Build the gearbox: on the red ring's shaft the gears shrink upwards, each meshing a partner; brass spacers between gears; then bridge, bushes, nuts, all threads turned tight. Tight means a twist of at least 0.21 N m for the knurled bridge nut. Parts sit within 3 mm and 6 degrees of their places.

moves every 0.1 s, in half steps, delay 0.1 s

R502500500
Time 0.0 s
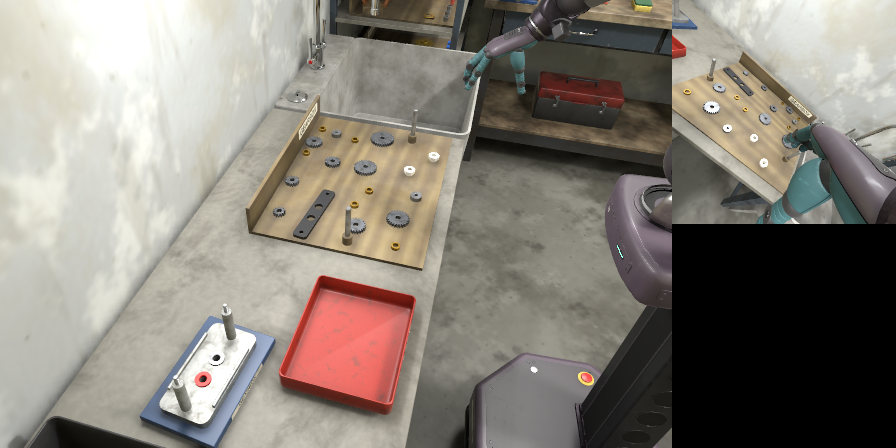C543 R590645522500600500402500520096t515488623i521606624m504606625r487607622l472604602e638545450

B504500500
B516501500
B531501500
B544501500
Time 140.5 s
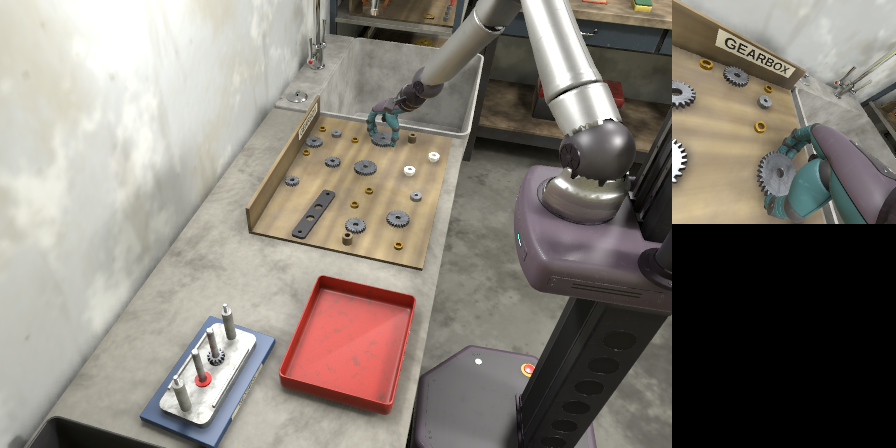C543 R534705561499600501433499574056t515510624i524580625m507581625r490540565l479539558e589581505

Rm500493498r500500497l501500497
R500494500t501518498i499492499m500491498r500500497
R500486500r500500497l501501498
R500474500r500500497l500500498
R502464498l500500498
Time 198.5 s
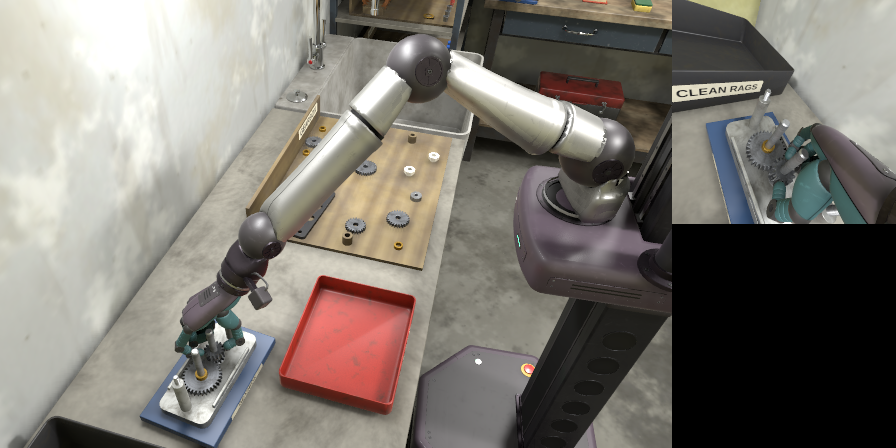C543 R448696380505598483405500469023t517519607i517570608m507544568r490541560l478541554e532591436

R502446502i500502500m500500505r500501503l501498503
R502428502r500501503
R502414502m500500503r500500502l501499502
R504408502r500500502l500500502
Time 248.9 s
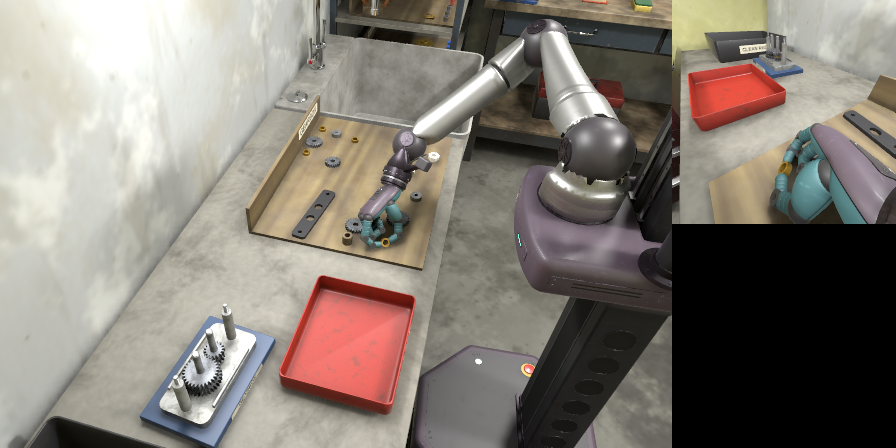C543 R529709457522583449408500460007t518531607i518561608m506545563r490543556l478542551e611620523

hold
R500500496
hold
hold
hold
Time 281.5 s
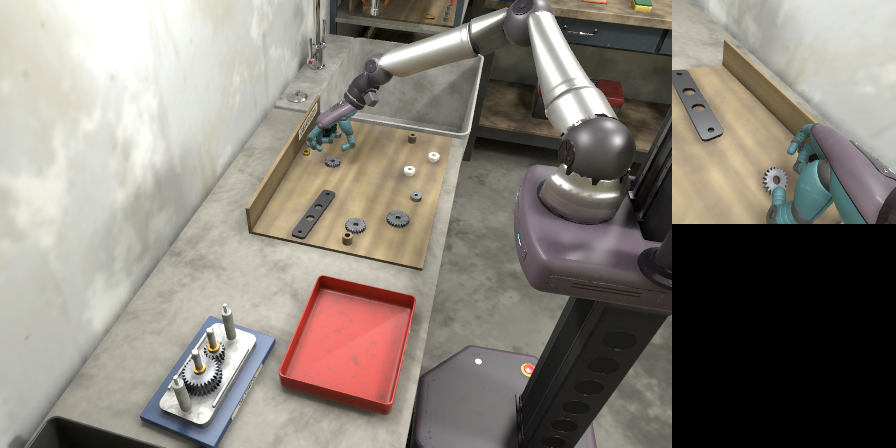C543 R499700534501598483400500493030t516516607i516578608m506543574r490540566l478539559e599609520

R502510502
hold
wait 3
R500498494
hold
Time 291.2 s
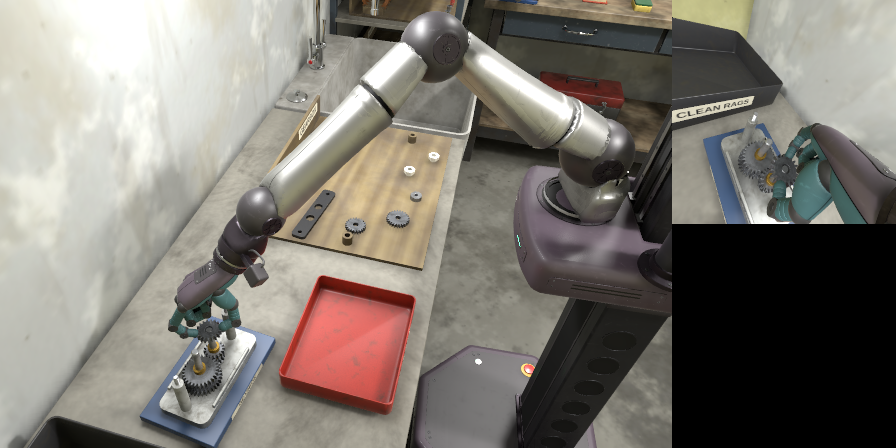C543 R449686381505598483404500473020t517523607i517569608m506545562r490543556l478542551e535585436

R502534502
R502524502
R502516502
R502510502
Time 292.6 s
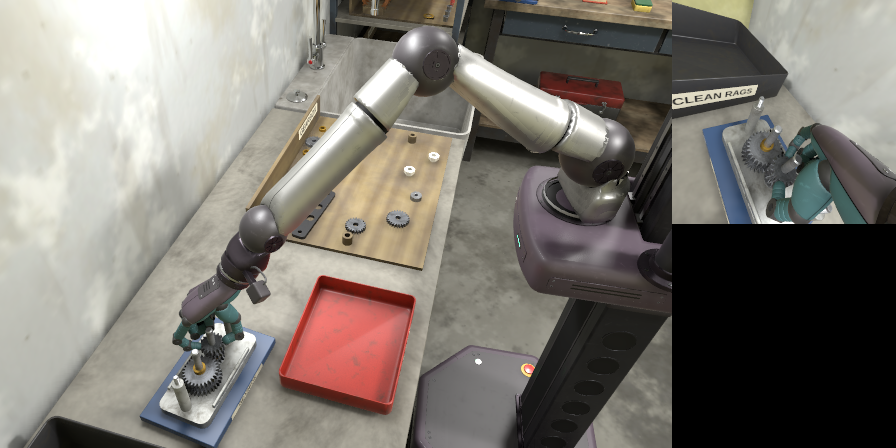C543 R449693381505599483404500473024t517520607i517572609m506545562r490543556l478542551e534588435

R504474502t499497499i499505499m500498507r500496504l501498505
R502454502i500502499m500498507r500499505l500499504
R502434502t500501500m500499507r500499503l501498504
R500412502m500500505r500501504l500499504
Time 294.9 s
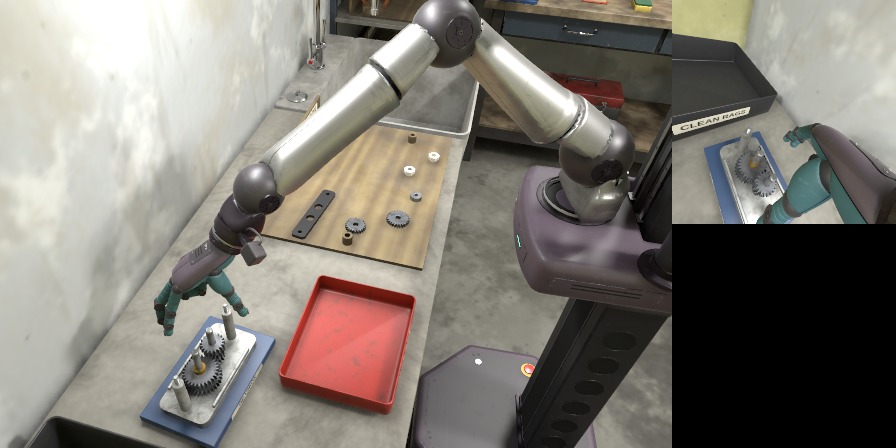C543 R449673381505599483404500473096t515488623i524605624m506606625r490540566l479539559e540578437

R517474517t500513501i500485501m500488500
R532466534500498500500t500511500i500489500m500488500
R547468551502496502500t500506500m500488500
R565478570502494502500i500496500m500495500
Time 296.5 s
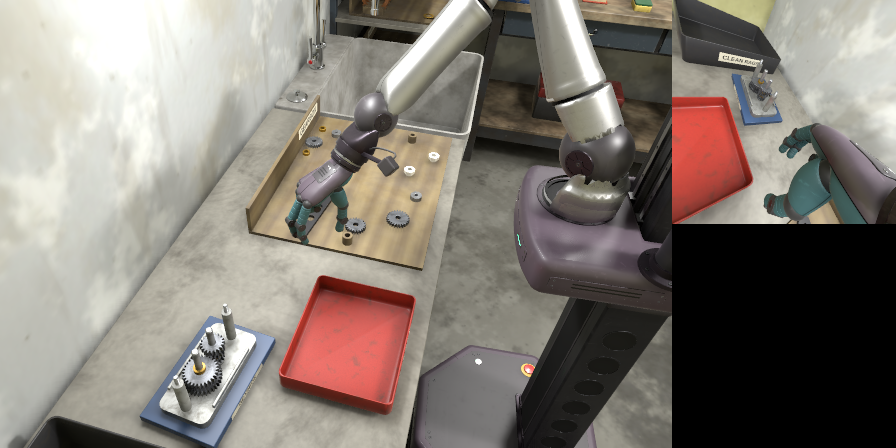C543 R498673435501600493409498458058t516510625i523583625m506583625r490540566l479539560e581562484

R590528594504492500500e596540590
R588532594504492502500
R588534594504492502500
R588538592504492502500
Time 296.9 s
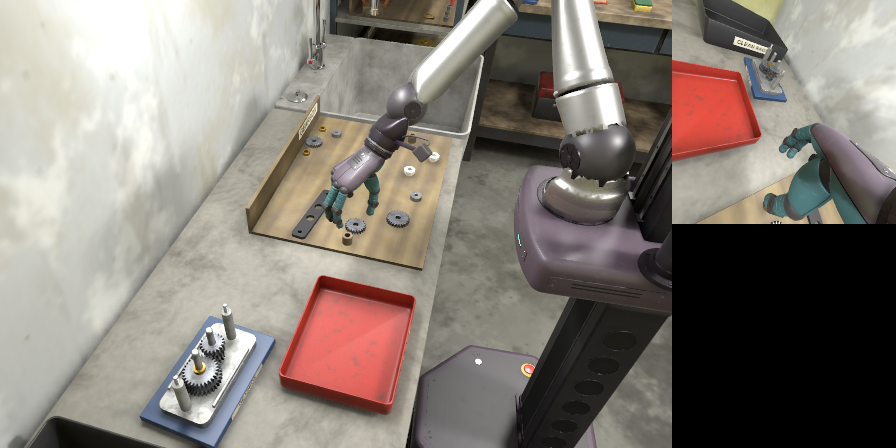C543 R514678453501600495412498453058t516511625i523583625m506584625r490540566l479539560e600570500

R586542591504492502500
R580544585504492502500
R575546577504492502500
R562546564504494500500
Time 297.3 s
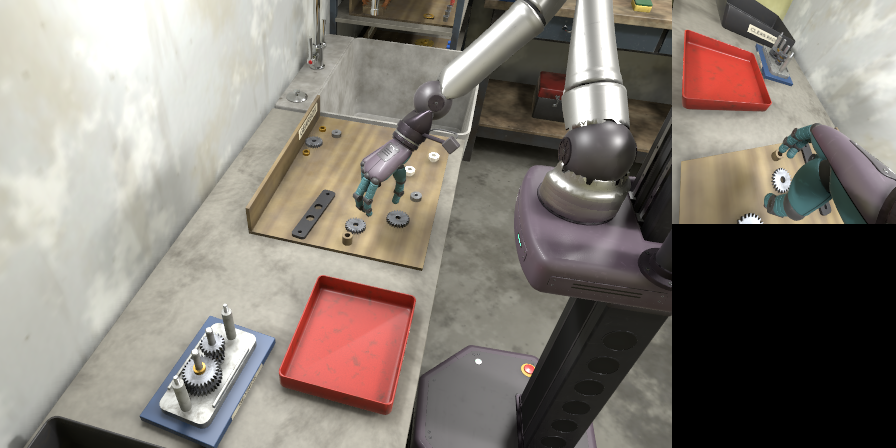C543 R529686469499600498414498449058t516511625i523583625m506583625r490540566l479539560e620583510

R549546551
R532544534502498500500
R519538521
R511524509
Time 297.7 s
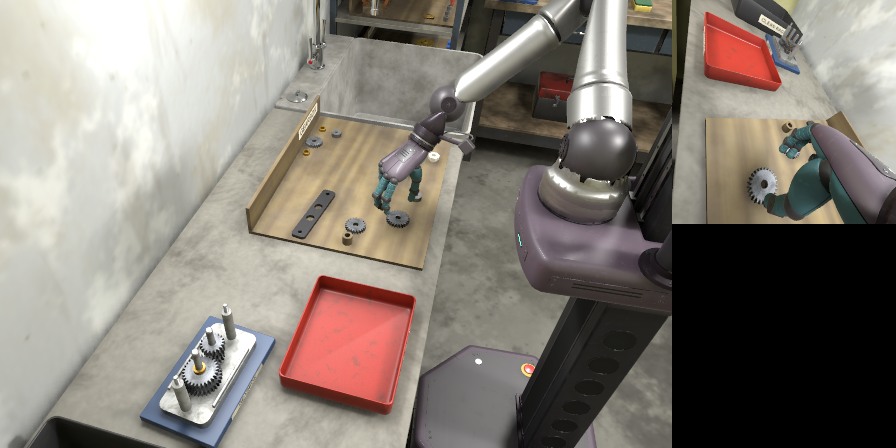C543 R537694478499600499415499447058t516511625i523583625m506583625r490540566l479539560e628591513

R504510502
hold
hold
hold
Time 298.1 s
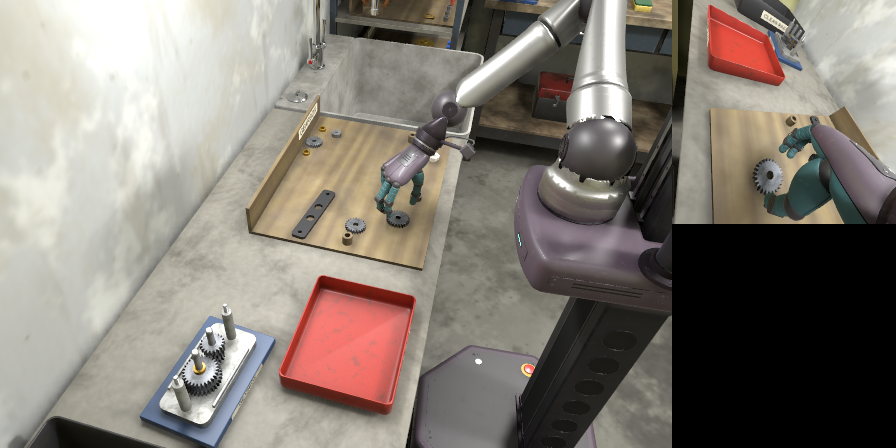C543 R538697479499600499415499447058t516511625i523583625m506583625r490540566l479539560e628592513

hold
R500500498
R500500496
hold
R500500496
R500500498
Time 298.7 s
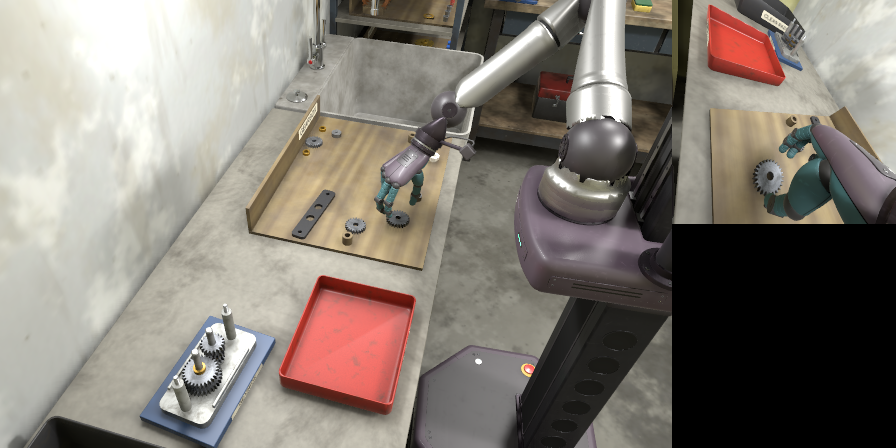C543 R538697479499600499415499447058t516511625i523583625m506583625r490540566l479539560e628592513

hold
hold
R500504498
R500512498
R500524498
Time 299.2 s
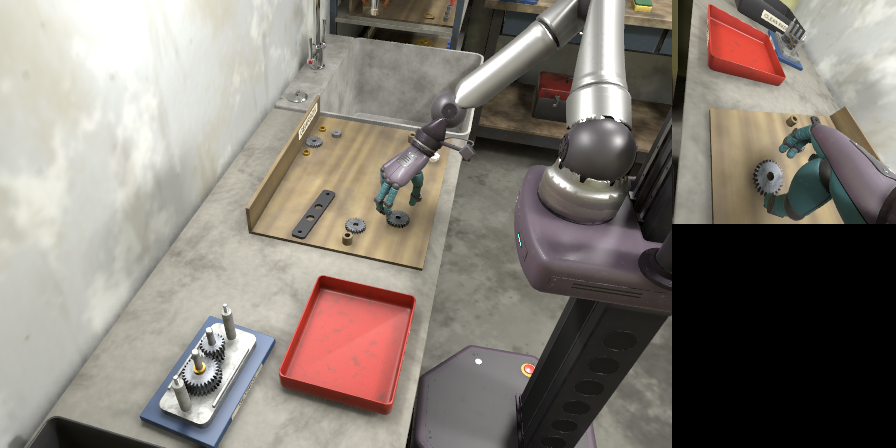C543 R538698478499600499415499447058t516511625i523583625m506583625r490540566l479539560e627592514

R500532500
R500532500
R502526498
R500516498
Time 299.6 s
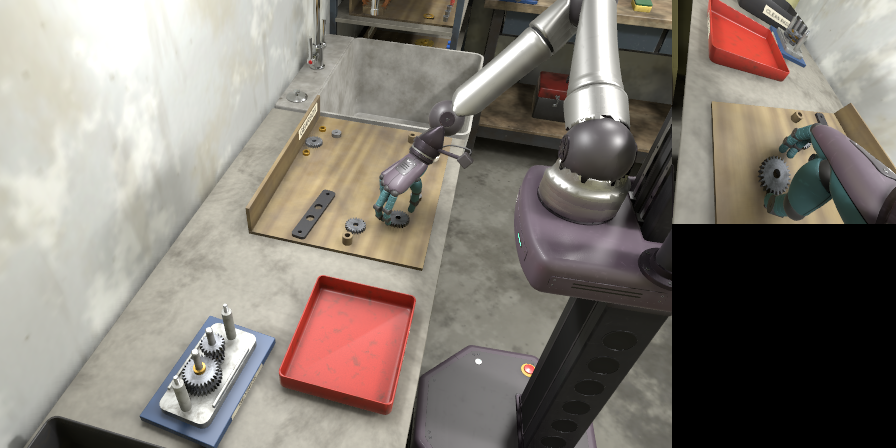C543 R538703478499600499415499447058t516511625i523583625m506583625r490540566l479539560e624595515

R502510498
R500506500
hold
Rt499500500
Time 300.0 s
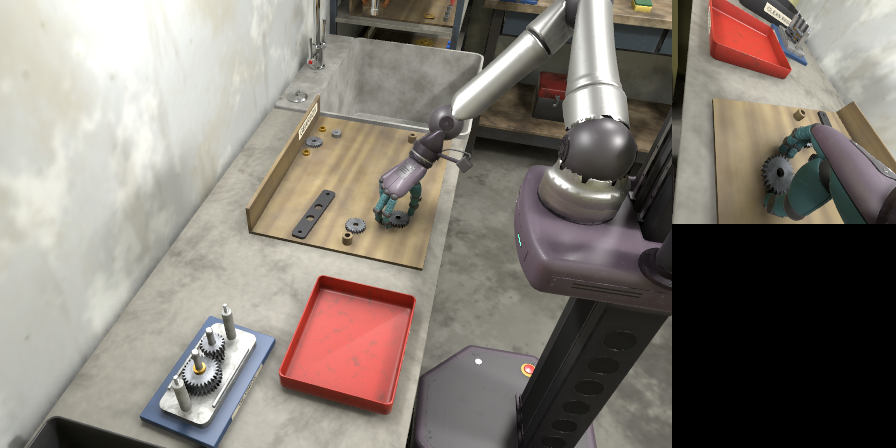C543 R538705478499600499415499447058t516510625i523583625m506583625r490540566l479539560e623596516

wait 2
Rt499505500i500495500m500495500
R502500500
Ri500495500m500495500
R502500498t499504500i500495500m500495500
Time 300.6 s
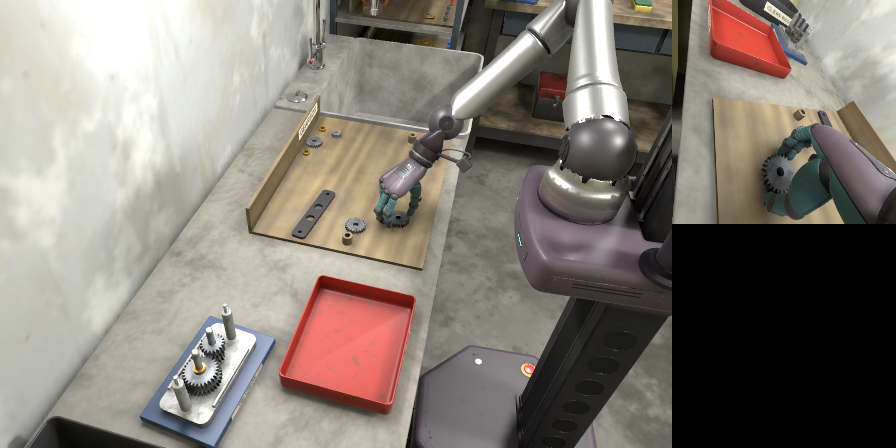C543 R538705479499600499415499447051t516513625i523578625m506579625r490540566l479539560e623595516

Rt499504500i500495500m500495500
Rt500504500i500495500m500495500
Rt500505500i500495500m500495500
Rt500501500i500499500m500499500
Rt501508499i500498499m500498499r500500499l500500499
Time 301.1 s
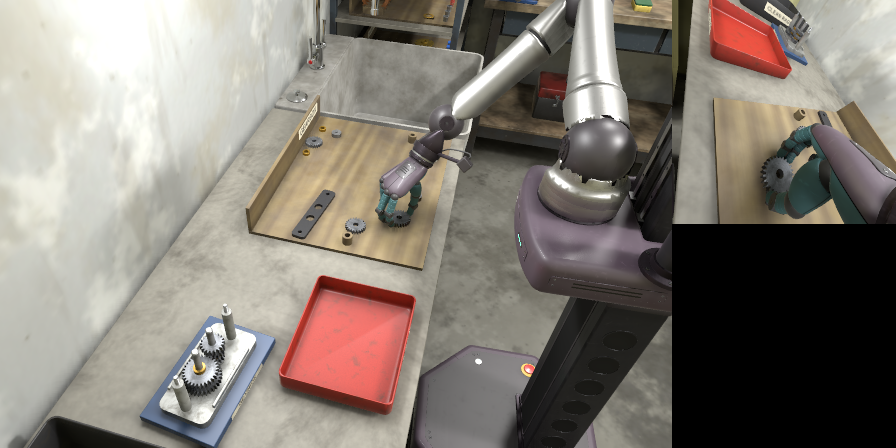C543 R538705478499600499415499447045t515514625i524573626m506573626r490540566l479539560e623595516

Rt501514498i499495499m500495498r500500497l500500497
Rt501518497i499493499m500493498l501500497
Rm500493498r500500497
R500498498t501517497i499491498m500491497r500500497l501501497
R500490498r500500497
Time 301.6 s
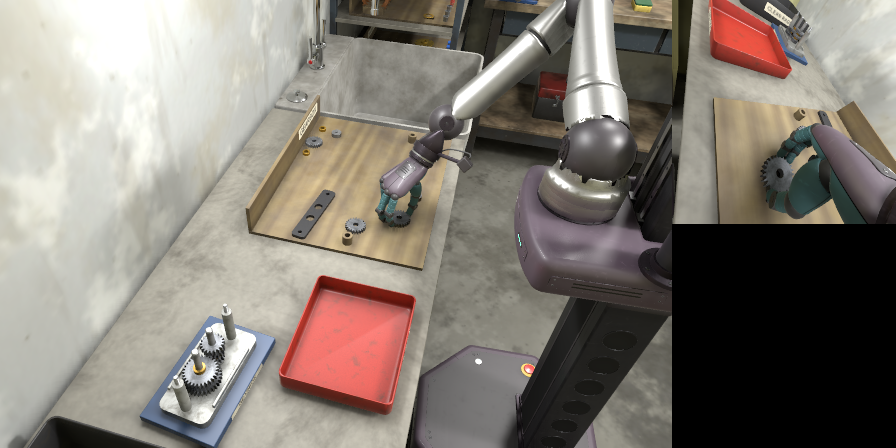C543 R538705479499600499415499447043t515516624i523573625m506573625r490540563l479539557e623595516

R500480498r500500497l500500498
R502470500m500491498r500500497l500500498
R502464500
R502456498
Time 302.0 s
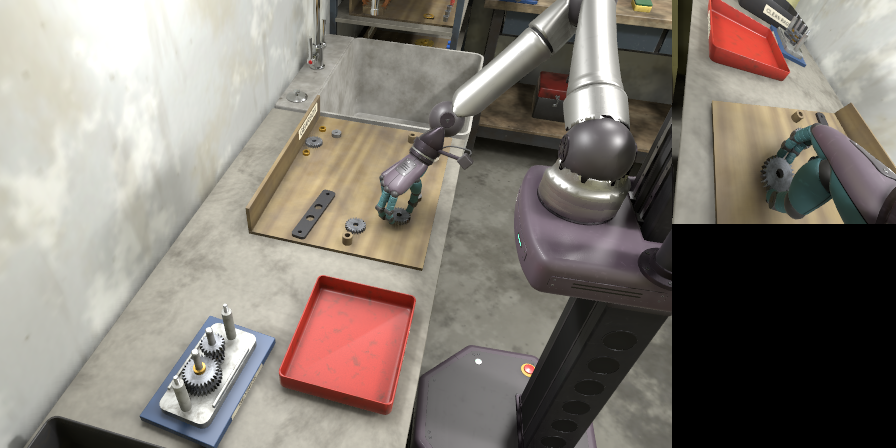C543 R538701479499600499415499447042t515516624i523573625m506573625r491540559l479540553e626593514

R502460498r499501498l500501498
hold
R500490498
Rr500502499l500501499
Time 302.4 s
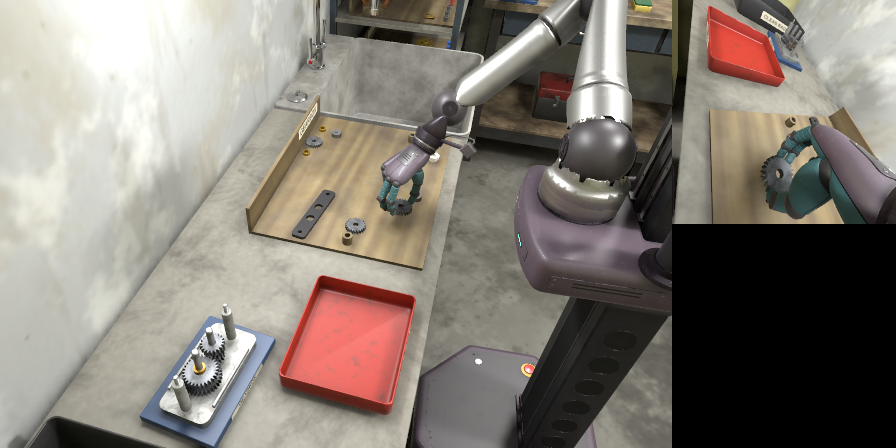C543 R538695479499600499415499447042t515516624i523573625m506573625r490541557l479541551e628591513

hold
hold
R493480492
R485462481
R470448464500502500500
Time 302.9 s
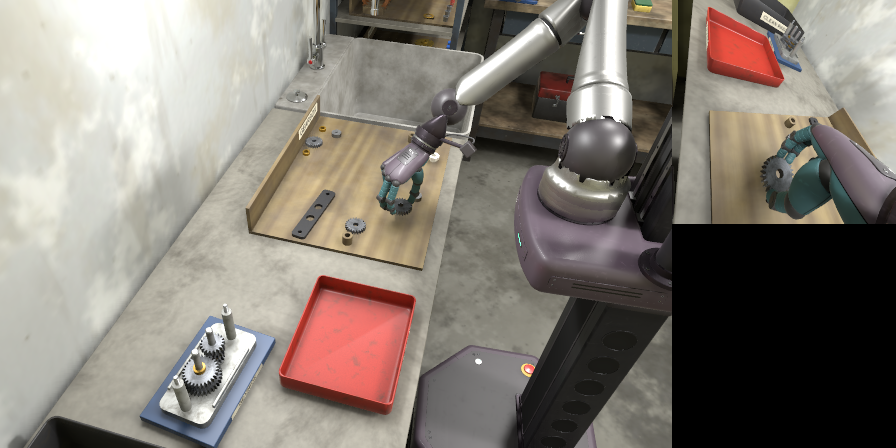C543 R537694478499600499415499447042t515516624i523573625m506573625r490542556l478542551e627589512

R457444449500504500500
R440444434500506500500
R431446422500508500500
R422450415500508500500
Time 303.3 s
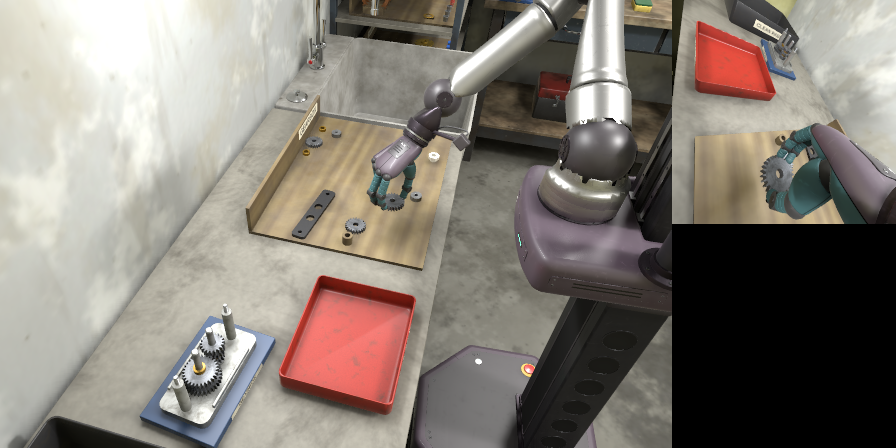C543 R529684469499600499414499449042t515516624i523573625m506572625r490542556l478542551e614576505

R420454411500508500500
R420456411500508500500
R420458409500510502500
R418460409500510502500
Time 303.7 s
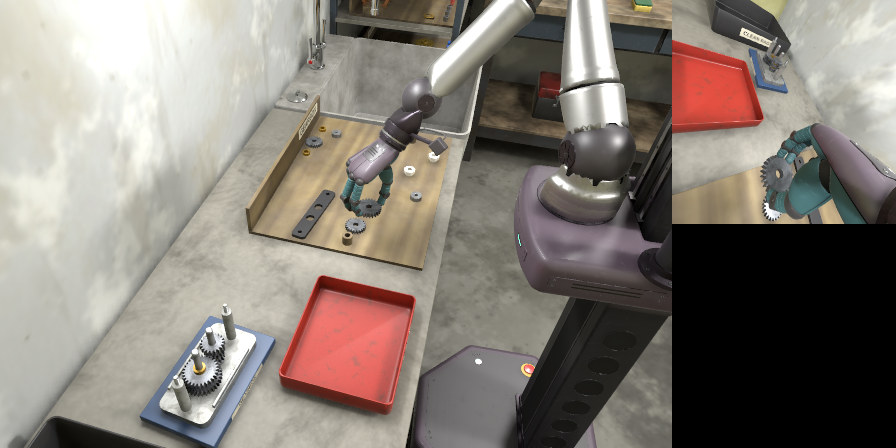C543 R514676453500600499411500454042t515516624i523573625m506572625r490542556l478542551e595563491

R418464409500510502500
R418466409500508500500
R418468409500508502500
R418468407500508502500
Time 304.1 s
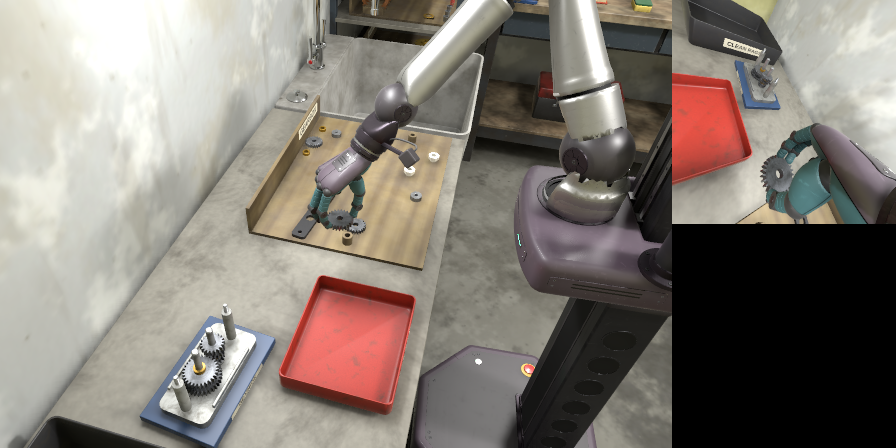C543 R498670436500600499409499459042t515516624i523573625m506572625r490542556l478542551e579556473

R418470407500508502500
R418472407500510500500
R418474407500510500500e442504412
R418476407500508502500
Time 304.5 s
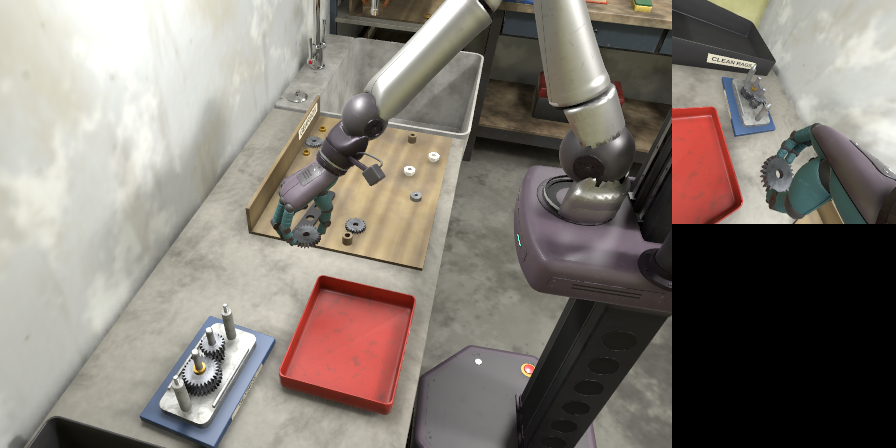C543 R483665420500600499407499464042t515516624i523573625m506572625r490542556l478542551e568555456

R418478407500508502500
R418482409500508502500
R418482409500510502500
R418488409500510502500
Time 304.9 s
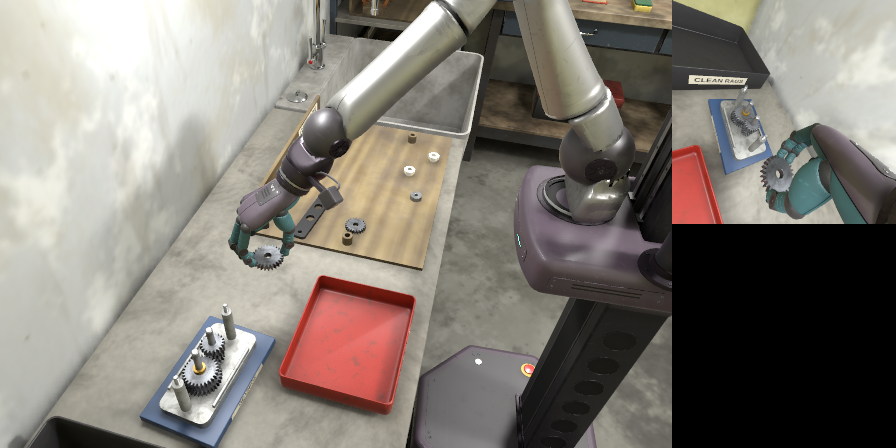C543 R467662403500600499405499469042t515516624i523573625m506572625r490542556l478542551e558560441

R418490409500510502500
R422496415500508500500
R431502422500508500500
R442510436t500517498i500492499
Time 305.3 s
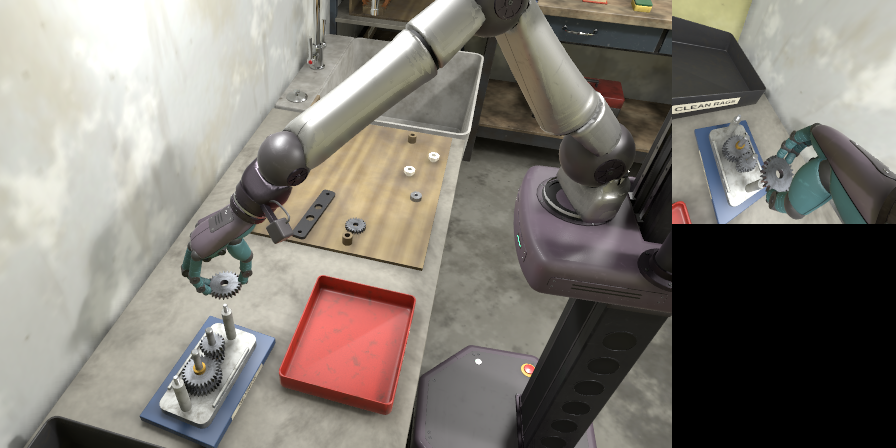C543 R452661386500600500403500475042t515516624i523573625m506572625r490542556l478542551e548569429

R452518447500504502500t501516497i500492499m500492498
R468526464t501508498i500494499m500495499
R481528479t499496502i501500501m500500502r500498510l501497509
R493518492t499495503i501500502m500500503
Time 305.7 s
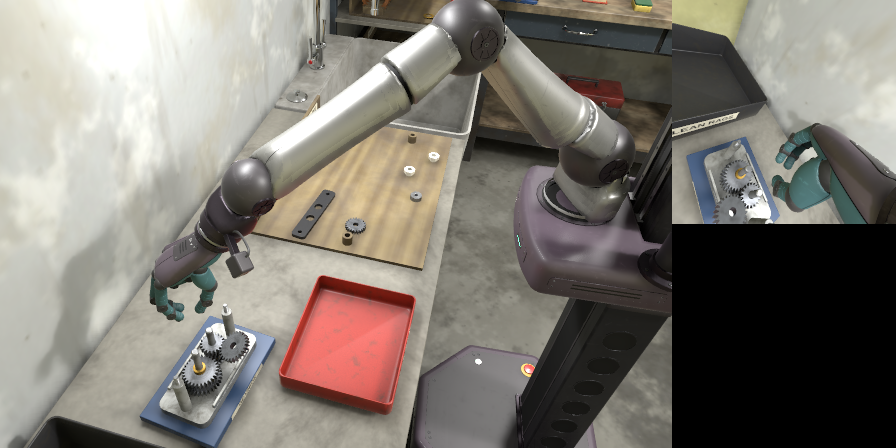C543 R444665377500600500403500477012t516535621i523562623m506562623r490542557l478542551e542577422

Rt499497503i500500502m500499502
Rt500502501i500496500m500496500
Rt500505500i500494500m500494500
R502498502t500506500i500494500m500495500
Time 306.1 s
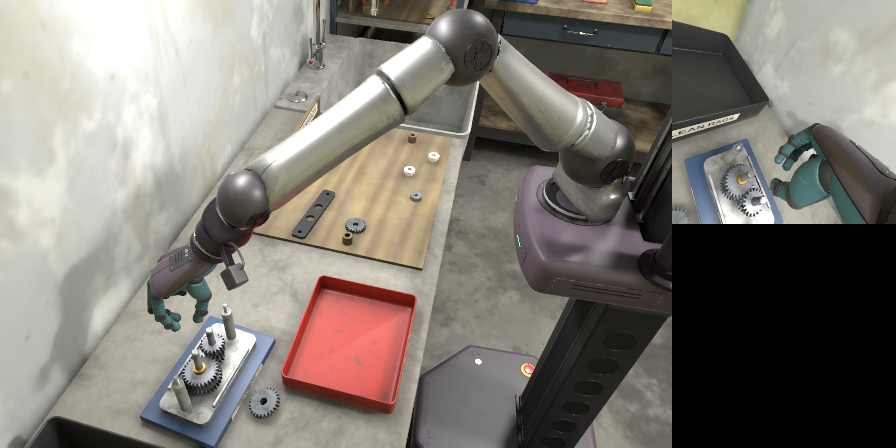C543 R443666376499600500403499477015t515531625i524561625m506560625r490540566l479539560e542577422

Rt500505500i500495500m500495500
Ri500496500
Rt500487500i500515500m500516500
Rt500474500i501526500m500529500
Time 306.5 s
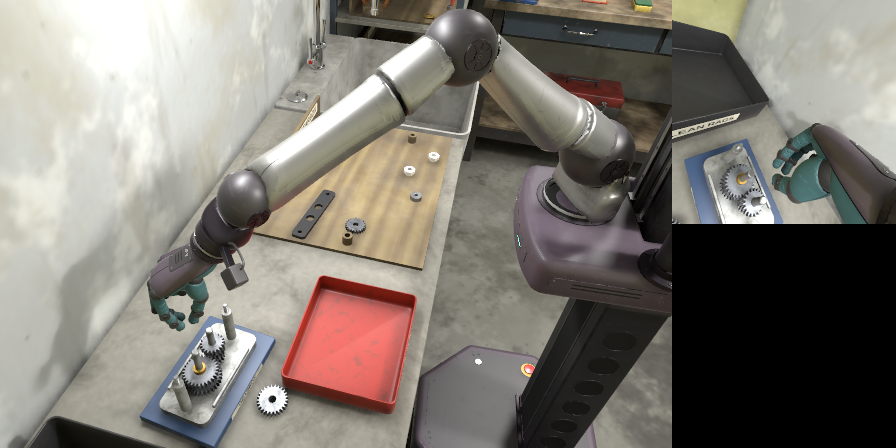C543 R443666376499600500403499477005t515536625i524556626m506555625r490540566l479539560e542577422

Ri500523500
Ri499514499
hold
hold
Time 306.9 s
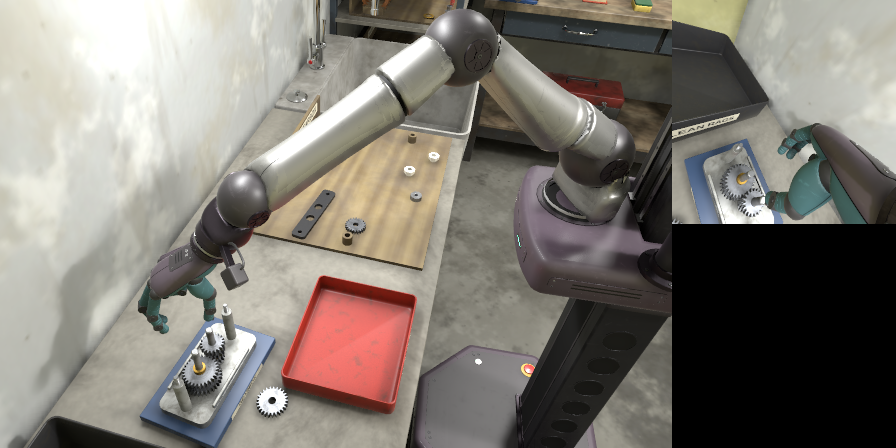C543 R443666376499600500403499477057t515511625i524582625m506583625r490540566l479539560e542577422

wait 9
R504498504
R504496504
R504496504
hold
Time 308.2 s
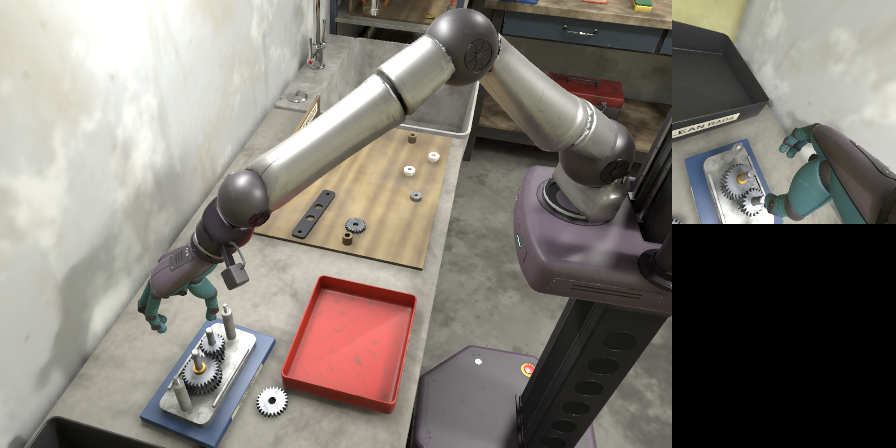C543 R443666376499600500403499477059t515510625i523584625m506584625r490540566l479539560e542577422

hold
R504498502
R514500497500504500500
R526502494500508500500
R539514487500514500500
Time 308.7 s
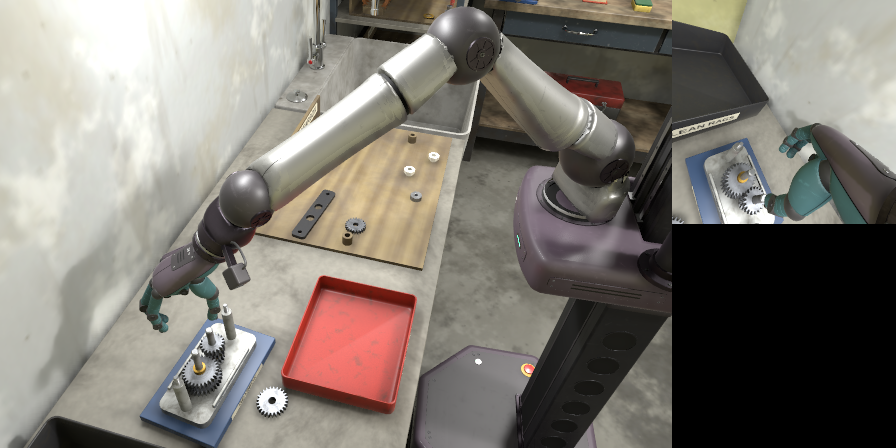C543 R445667376499600500402499479059t515510625i523584625m506584625r490540566l479539560e543576420

R549528485500518500500
R561546478500524500500
R571560475500528500500
R576572473500532500500
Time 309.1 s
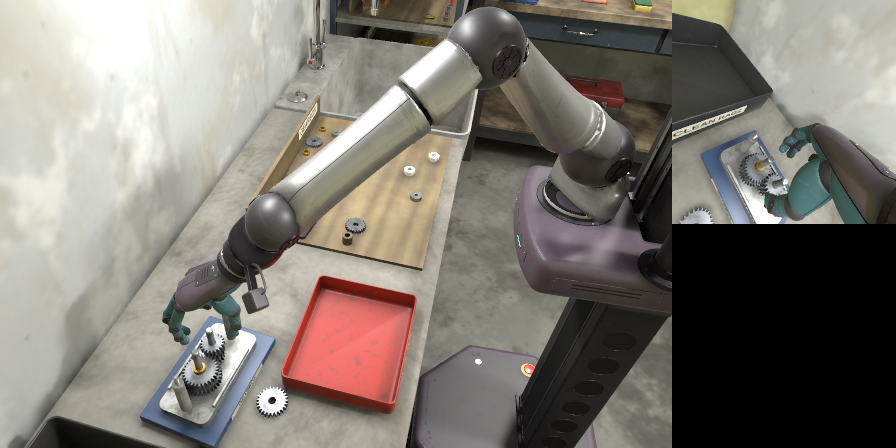C543 R455674372499600500400499493059t515510625i523584625m506584625r490540566l479539560e550573408

R577576475500532500500
R573576477502530500500
R565572480502528500500
R555562482500524502500
